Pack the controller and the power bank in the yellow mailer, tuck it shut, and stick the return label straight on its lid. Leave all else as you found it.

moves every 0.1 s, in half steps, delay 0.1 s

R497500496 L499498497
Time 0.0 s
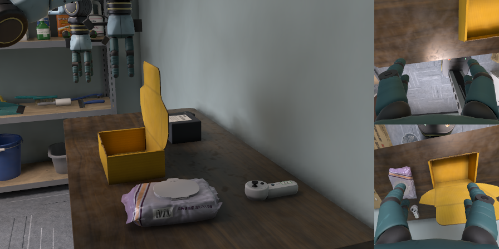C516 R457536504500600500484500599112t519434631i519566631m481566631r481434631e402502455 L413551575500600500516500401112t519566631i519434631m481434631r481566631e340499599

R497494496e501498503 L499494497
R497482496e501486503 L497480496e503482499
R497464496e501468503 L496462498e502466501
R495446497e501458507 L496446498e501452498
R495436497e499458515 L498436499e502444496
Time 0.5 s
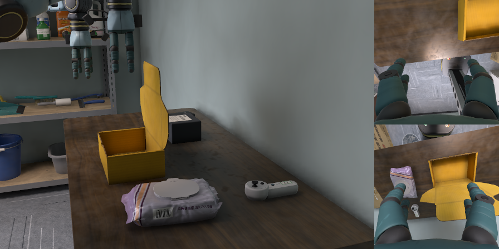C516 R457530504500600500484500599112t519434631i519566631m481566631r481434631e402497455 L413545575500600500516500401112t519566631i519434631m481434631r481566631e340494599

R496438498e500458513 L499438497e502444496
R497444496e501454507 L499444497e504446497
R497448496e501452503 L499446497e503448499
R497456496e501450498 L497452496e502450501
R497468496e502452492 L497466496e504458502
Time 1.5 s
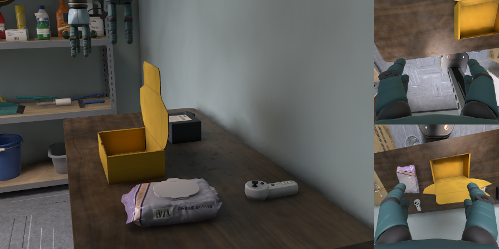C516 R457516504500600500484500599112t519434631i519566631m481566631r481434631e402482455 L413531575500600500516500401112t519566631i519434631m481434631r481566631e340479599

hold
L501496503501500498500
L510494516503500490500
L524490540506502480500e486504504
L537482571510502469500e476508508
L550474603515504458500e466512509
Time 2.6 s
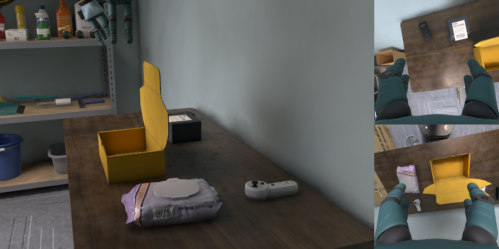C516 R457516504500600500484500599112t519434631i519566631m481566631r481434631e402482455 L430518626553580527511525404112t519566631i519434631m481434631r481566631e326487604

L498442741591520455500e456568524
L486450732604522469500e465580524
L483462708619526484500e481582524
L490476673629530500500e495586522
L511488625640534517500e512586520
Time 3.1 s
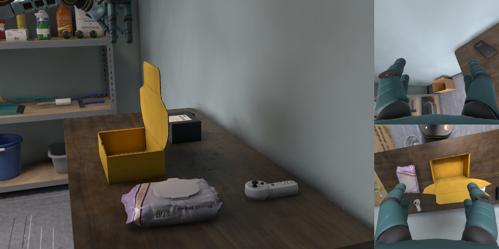C516 R457515504500600500484500599112t519434631i519566631m481566631r481434631e402482455 L429508674574531559502588452112t519566631i519434631m481434631r481566631e319504609

L539498572649538531500e531582519
L572506518658544540500e548574516
L599512466663548547500e564564511
Re502500501 L614518425666552554500e573546507
Re502502501 L618526392670554555500e578526502
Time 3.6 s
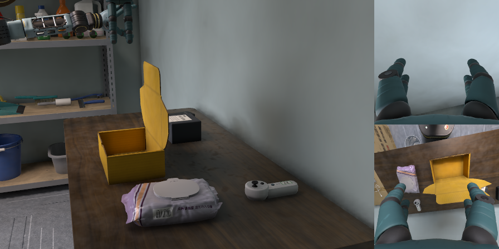C516 R457515504500600500484500599112t519434631i519566631m481566631r481434631e402482454 L444510675589494545477580556112t519566631i519434631m481434631r481566631e329519612

L612530373673560557500e579508501
Re502506505 L596540370673562557500e575488494
Re502508505 L567554386663560556500e567476492
L539558410654558556500e557466490
L511558440643556555500e549458488
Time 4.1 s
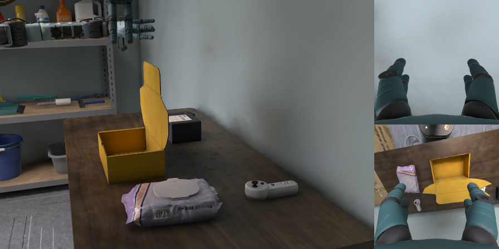C516 R457515504500600500484500599112t519434631i519566631m481566631r481434631e403482454 L465521647599515493513450586112t519566631i519434631m481434631r481566631e344517611

L485552472631552555500e542454488
L466542500618546555500e536448487
L452528522603540554500e531450485
L442514537586532552500e526450484
L439502543569526545500
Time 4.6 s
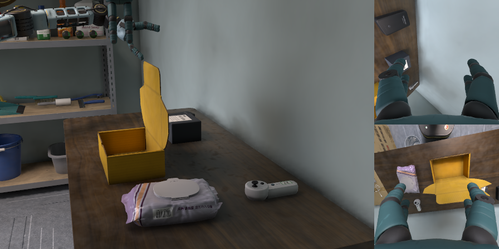C516 R457515504500600500484500599112t519434631i519566631m481566631r481434631e403483454 L458530649582556492557420520112t519566631i519434631m481434631r481566631e350506609

L443496540555518538500
L454494532539512529500
L468494522526506520500
L484494510
hold
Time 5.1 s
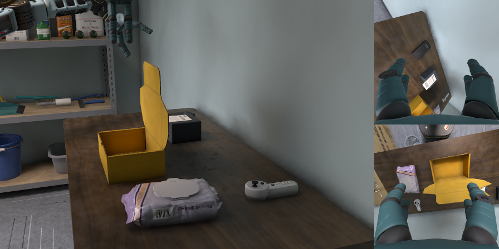C516 R457515504500600500484500599112t519434631i519566631m481566631r481434631e403483454 L448530657568573504573432491112t519566631i519434631m481434631r481566631e351501607

L497498496502500501500
hold
hold
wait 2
L496496495
L495496493
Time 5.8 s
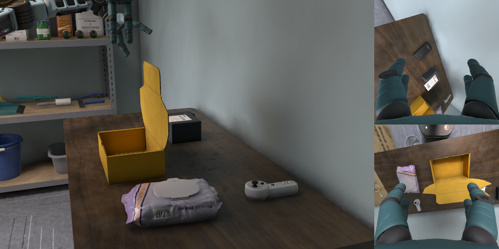C516 R457515504500600500484500599112t519434631i519566631m481566631r481434631e403483454 L448530657568573504573433491112t519566631i519434631m481434631r481566631e351501607

L495494493
hold
hold
hold
R503512481501500498500t500509500i500491500m500491500r500509500 L497508489504504502500t500490500i500510500m500510500r500490500
R511526463t500512500i500488500m500488500r500512500e505478455 L498520483508510506500t500496501i500506502m500506502r500494502
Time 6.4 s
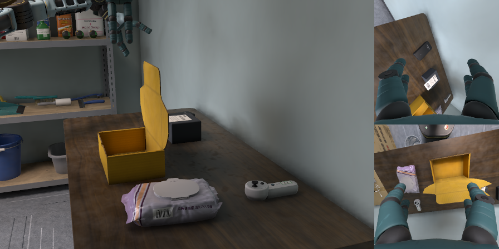C516 R457516504500600500484500599112t519434631i519566631m481566631r481434631e403482453 L448530657568573504573433491112t519566631i519434631m481434631r481566631e350501608

R522544437502500496500t500511500i500489500m500489500r500511500e510472429 L499538472514516512500t500487504i500521505m500521505r500479505
R531558419501500494500t500511499i500490499m500490499r500510499e518484414 L502552462520522517500t500497499i500503499m500503499r500497499e503518504
R538570411501500494500t500511500i500489500m500489500r500511500e526502407 L503564456523528521500t500499499i500500498m500500498r500500498e504526505
R542576411501498494500t500507500i500494500m500494500r500506500e527516415 L502570454525532522500i500495497m500495497
R544578412501498494500t500507501i500488501m500488501r500512501e528528422 L502574454524534524500t500498500i500502500m500502500r500498500
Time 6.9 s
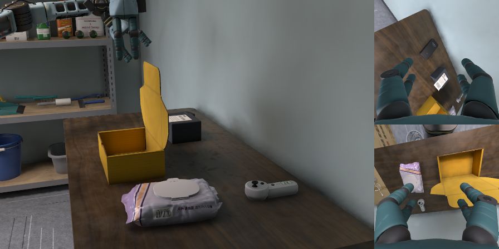C516 R464528490503600500484500599079t519453631i519549631m481549631r481451631e407479434 L448541650560580505577444471096t519557632i519445632m481445632r481555632e349505609

R545578415501498494500t500503500i500496500m500496500r500504500e526534430 L500574453524536524500t500485502i500522502m500522502r500478502
R546578416501500494500t500500499i500500499m500500499r500500499 L501574451523538526500t500496501i500507501m500507501r500493501e522516496
R548578417501500494500t500511499i500484499m500484499r500516499 L501574451521538525500t500487501i500521500m500521500r500479500
R548578417501500494500t500501500i500500499m500500499r500500499e521548448 L503576452518538525500t500507498i500489498m500489498r500511498
R550580418501500494500t500499500i500501500m500501500r500499500 L503574452518538525500i500488498m500488498r500512498
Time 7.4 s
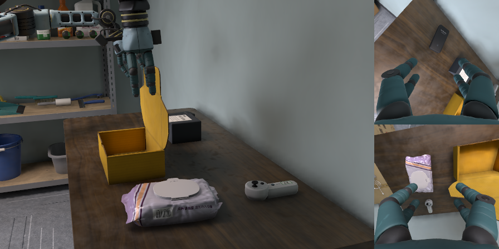C516 R476547470508600502483500599058t519462631i519537631m481537631r481463631e411487420 L449560639543590505572468438070t519546633i519460633m481460633r481540633e353508608

R550580418502498492500 L503574452516538524500
R552580419502498492500 L503574452516538524500
R552578419502500492500e516560470 L503574452515540524500i500497499m500497499
R554580420499500493500 L503574452512540524500
R554578420499500493500 L504572454510538523500
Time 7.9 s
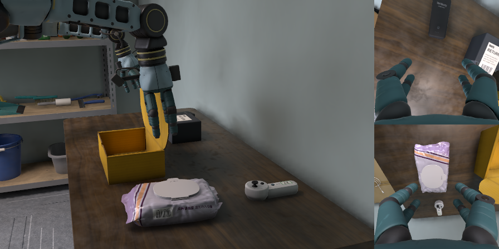C516 R487563454512599503482499598069t519457631i519543631m481543631r481457631e415499411 L450576630529596506556488418094t519555631i519445631m481445631r481555631e362511605

R552574423499500493500 L502564458509536521500
R542562436501500494500 L500550466507528517500
R531544451501500494500 L500536475503520511500
R518524471 L499520486501512507500
hold
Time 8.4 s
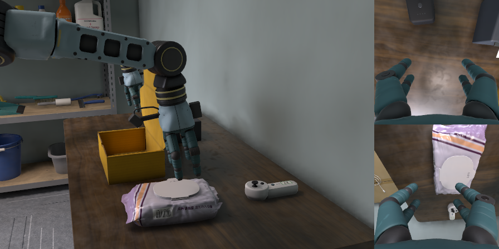C516 R497578439516599504482500598069t519457631i519543631m481543631r481457631e417509411 L450589622516599506536499407094t519555631i519445631m481445631r481555631e369514601

hold
hold
hold
hold
R496498498
R494498499 L498498499
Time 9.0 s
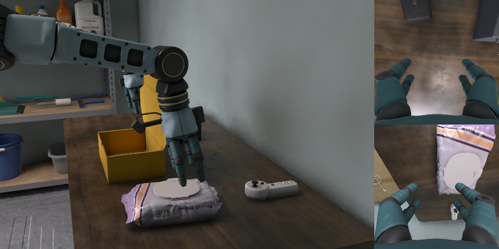C516 R497578438517598503482500598069t519457631i519543631m481543631r481457631e417509411 L450589622516599505535500406094t519555631i519445631m481445631r481555631e369514601

L497498501
hold
R496498498
hold
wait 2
B501500500
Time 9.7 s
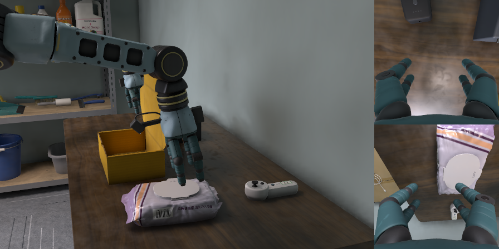C516 R497578438517598503482500598069t519457631i519543631m481543631r481457631e417509410 L450589622516599505535500406094t519555631i519445631m481445631r481555631e369514601

B502500501
B503500502
B505500502
B506500502
B507499502
